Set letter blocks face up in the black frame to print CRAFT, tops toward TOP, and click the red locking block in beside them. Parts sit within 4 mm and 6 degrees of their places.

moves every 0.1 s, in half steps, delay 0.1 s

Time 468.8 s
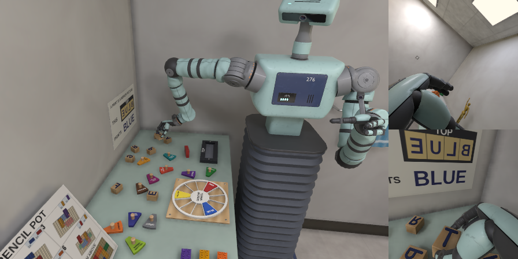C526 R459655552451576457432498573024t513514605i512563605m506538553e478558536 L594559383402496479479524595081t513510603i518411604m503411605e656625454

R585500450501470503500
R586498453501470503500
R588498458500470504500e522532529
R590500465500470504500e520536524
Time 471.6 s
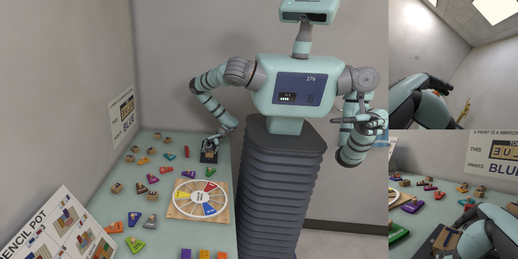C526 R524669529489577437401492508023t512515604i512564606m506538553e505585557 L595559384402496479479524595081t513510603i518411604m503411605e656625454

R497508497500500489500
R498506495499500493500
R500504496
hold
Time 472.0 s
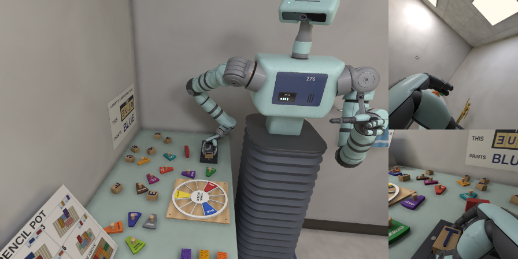C526 R524671528495577436400500508023t512515604i512564606m506538553e502586555 L594559384402496479479524595081t513510603i518411604m503411605e656625454

hold
hold
Rt500508499i501491499
R501496498t500501500i500500501
Rt500499500i500501500
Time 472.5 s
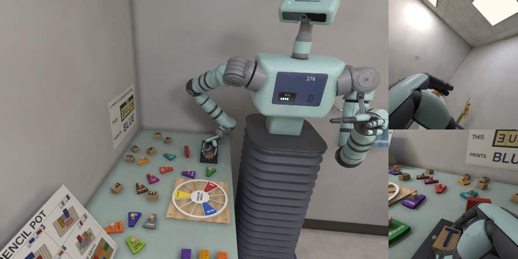C526 R524671528495577436400500508024t512514604i512564606m506538553e502586555 L595559384402496479479524595081t513510603i518411604m503411605e656625454

Rt500499500i500501500
R500496500t500498500i500502499
R500494500t500497500i500503500
R501492498t500491500i500508500m500499504
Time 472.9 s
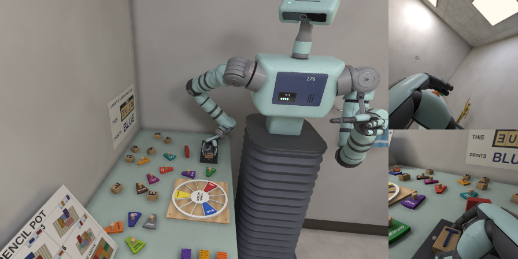C526 R524671528495577436400500508028t512512604i512566606m506538553e502586555 L595559384402496479479524595081t513510603i518411604m503411605e656625454

R501490498t501492500i501507500m500498506e493498497
R501482498t501495500m500498506
R497472497502498501500m500500505
R487462490503494499500m500500504
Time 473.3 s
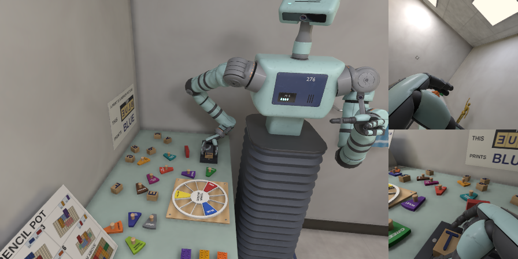C526 R523668528495577436400500508037t513505604i512573606m506536559e500583554 L595559384402496479479524595081t513510603i518411604m503411605e656625454

R473458482504490500500
R455462469508486501500
R435470459511480500500
R422480449513474501500
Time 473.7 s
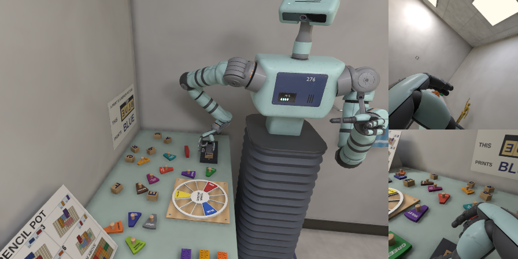C526 R516660523500580441400500499038t513505604i513574606m506536562e488573547 L595559384402496479479524595081t513510603i518411604m503411605e656625454

R414488443513472501500
R410492441514472502500
R410494441515472505500
R410496441515470505500
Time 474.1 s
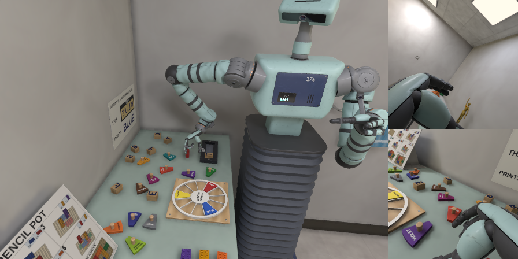C526 R496659511512586451403500477038t513505604i513574606m506536562e475561528 L594559383402496479479524595081t513510603i518411604m503411605e656625454

R410496441515470505500
R410494441515470506500
R410496441514470508500
R412496442514472508500
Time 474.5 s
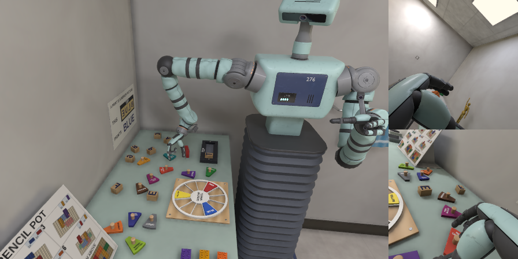C526 R476659498518592465411500455038t513505604i513574606m506536562e471550514 L594559383402496479479524595081t513510603i518411604m503411605e656625454

R412496442514472508500
R412496442513470510500
R411496444512470512500
R412496442510470511500
